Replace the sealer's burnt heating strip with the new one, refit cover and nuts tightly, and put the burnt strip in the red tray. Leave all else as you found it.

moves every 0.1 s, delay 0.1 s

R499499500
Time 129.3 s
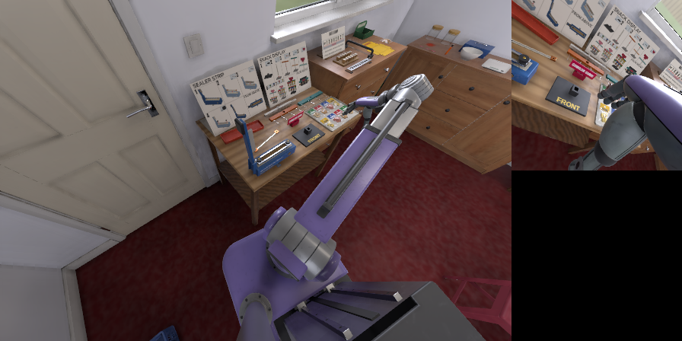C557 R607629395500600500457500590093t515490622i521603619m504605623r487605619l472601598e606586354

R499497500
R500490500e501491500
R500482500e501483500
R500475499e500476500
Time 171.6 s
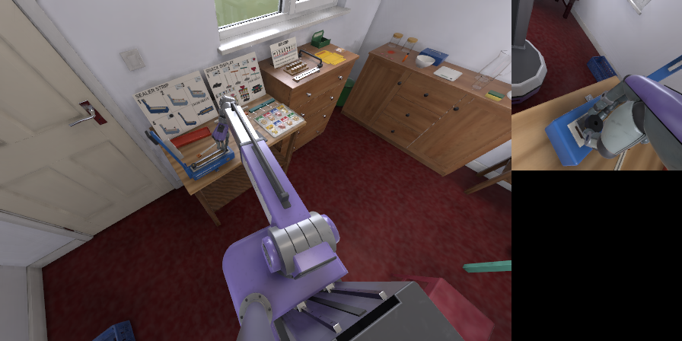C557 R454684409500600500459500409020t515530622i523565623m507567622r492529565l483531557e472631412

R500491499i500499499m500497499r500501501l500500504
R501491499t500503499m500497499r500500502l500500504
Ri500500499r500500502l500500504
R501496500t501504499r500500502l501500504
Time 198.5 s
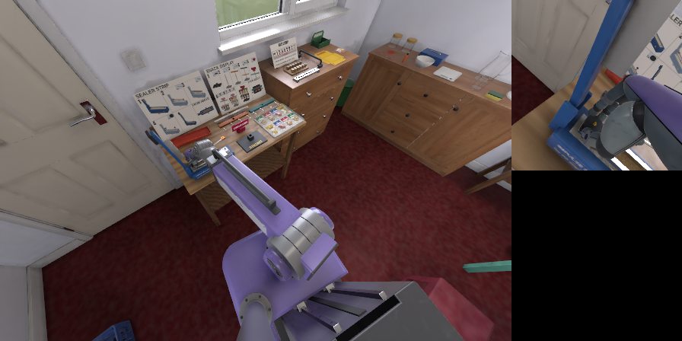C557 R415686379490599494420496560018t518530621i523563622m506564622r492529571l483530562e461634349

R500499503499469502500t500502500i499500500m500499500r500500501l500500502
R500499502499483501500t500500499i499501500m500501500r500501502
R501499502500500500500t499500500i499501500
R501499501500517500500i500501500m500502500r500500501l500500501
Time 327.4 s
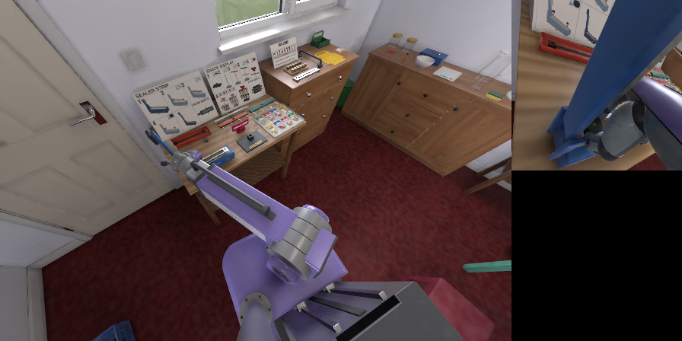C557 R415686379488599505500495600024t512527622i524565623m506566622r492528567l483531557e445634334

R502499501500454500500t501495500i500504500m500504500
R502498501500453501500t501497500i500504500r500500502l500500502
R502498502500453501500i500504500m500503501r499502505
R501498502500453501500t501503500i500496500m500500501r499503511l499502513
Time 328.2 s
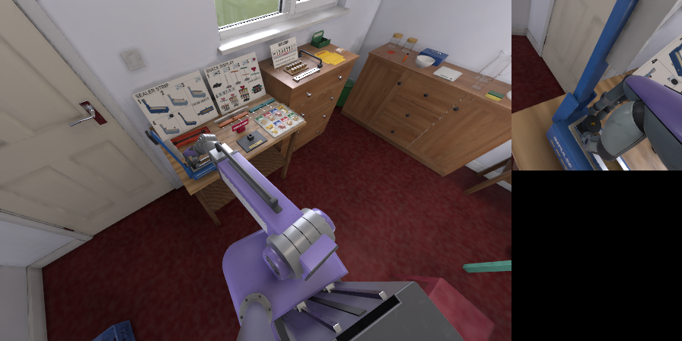C557 R415686379492599492406495534026t515526622i524566623m506568623r491531578l482532569e462634357

R501499500499499501500t500514495i499491498m500496498r500499496l500499498
R501499500499514500500t501519493i498488497m500494497l501499496
R501499499500529500500t500514496i499493499m500497499r500499496
R501499499500538500500t501516495i498491498m500496499r500499496l502500496
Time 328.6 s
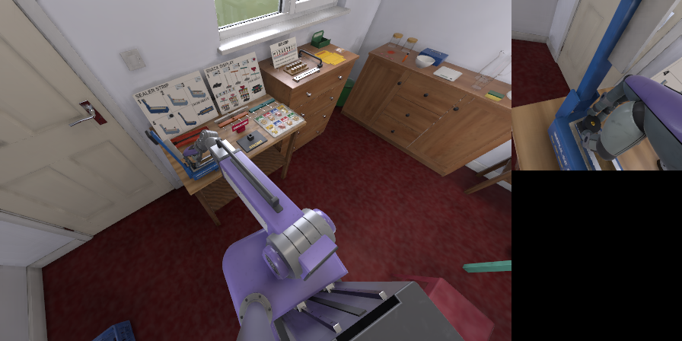C557 R415686379492599490404495529020t516528621i524563623m506564621r491530576l482532568e462635359

R501499499500543500500t502517494r500499496l501500496
R500499499500545500500t502517494i498489497m500494498r500499496
R500499499501545500500t503515496i499491498m500495499r500499496l501499496
R500499499501545500500t503512497i499492498m500496499r500499496l500500496
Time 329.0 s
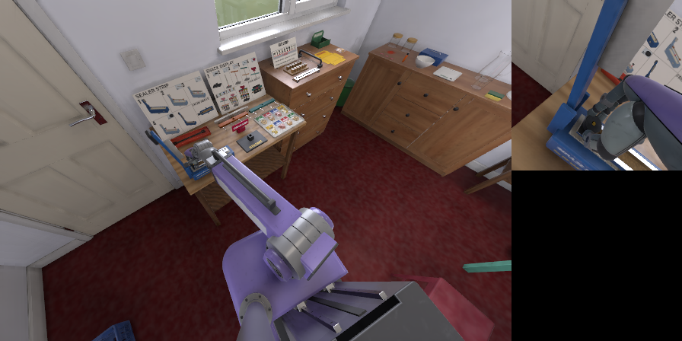C557 R415686379488599496441496581019t514529621i524562623m506564621r492529572l483531562e457634341

R500499499501544499500t504511497i499494498m499497499r500499496l500500496
R500499500501542499500t503508498i499495499m500498499l500500498
R500499500501534499500t501503500i500498500m500499500r500500501l500500501
R500499500501522500500t500500499i500501500m501500500r500501503
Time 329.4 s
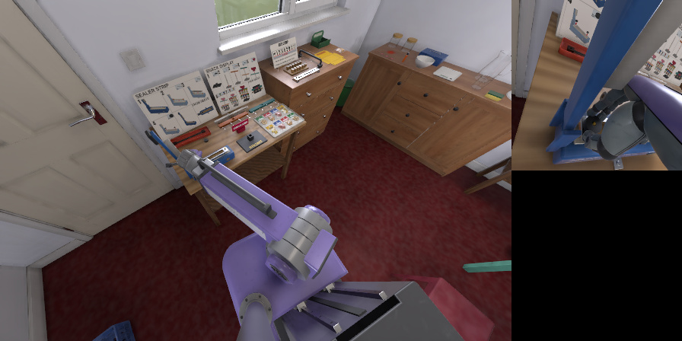C557 R415686379488599503490496599020t514528622i524562623m506564622r492528568l483531558e447634335

R500499500501504500500t500500499m500501500l500500502
R501499500500488499500t500499499
R502500500500472499500i500502500m500501500
R502500501499460500500t500497500i500504500m500503500
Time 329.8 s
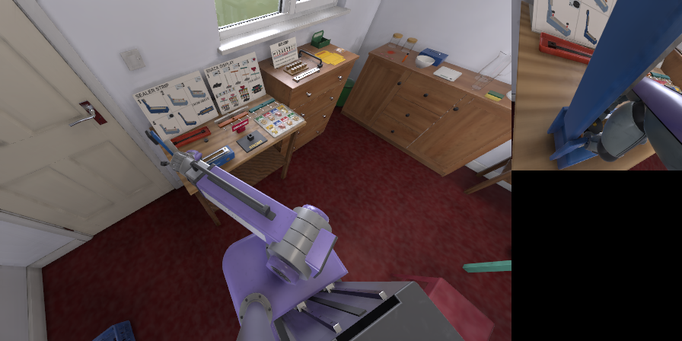C557 R415686379488599505500495600023t514527621i524563623m507566622r492529571l483531560e444634333

R502499501499454500500t501494500i500508500m500506500r500500502l500500504
R502498501500453501500t501495501i500508500r500501504l499501506
R502498502500453501500t501498501m500503501r500502505l499501507
R501498502500453501500t501503501i500496500m500499501r500502505l499501508
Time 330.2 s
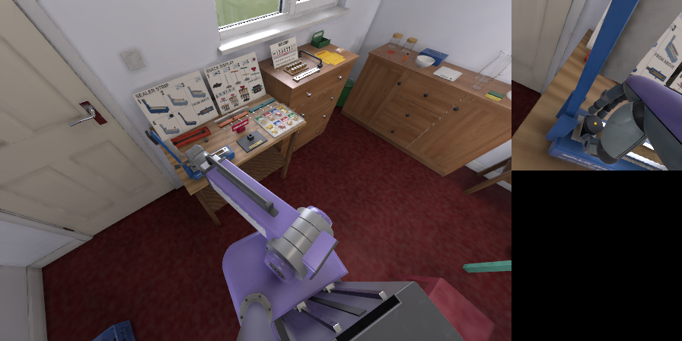C557 R415686379489599497444496583033t514522621i524570623m507571622r492529573l483531563e457634342

R500498502500454502500t500507500m500496501
R500498501499458502500t500507500i500494500m500495500
R501499501499469502500t500502500m500499500
R501499500499482501500t501507498i499496499m500498499r500500498l500500499
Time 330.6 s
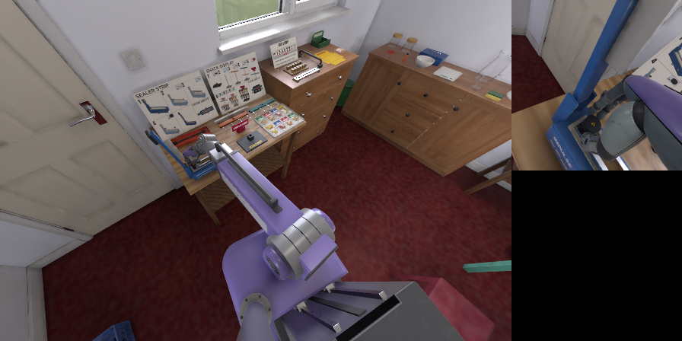C557 R415686379492599492406495535027t515526622i524566623m507568623r492531578l482532570e462634357

R501499499499492501500t501515495i499492498m499494497r500499496l501500497
Rt502519493i498490497m499492496l502499496
Rt502520493i498490497m499492497r500499496l502500496
R500498500t502520492i498489497r500499496l502500496
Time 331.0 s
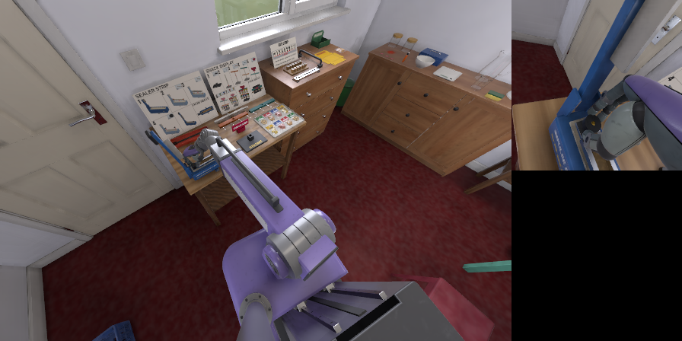C557 R415686379492599490402494519020t515529621i524564623m506564621r492531576l482531568e462635362

Rt503522491i498488497m500494498r500499496l501499496
R500498500500504500500r500499496l501499496
R500498500500511500500i499488497m500495498r500499496l501499496
R501498500500522500500t502520493i499489497m500496499r500499496
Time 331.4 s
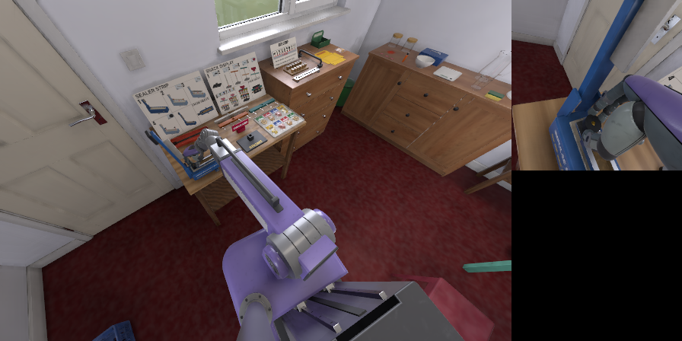C557 R415686379492599490402494520019t515529621i523564623m506563621r492530572l484530563e462635362

R501499499500534500500t502517493i499490497m500497499r500499496l500500497
R500499499501542500500t503515495i498492498m500499500r500499496
R500499499501545500500t504513496i499494499m500499500r500499496
R500499499501545500500t505512497r500500496l500501499
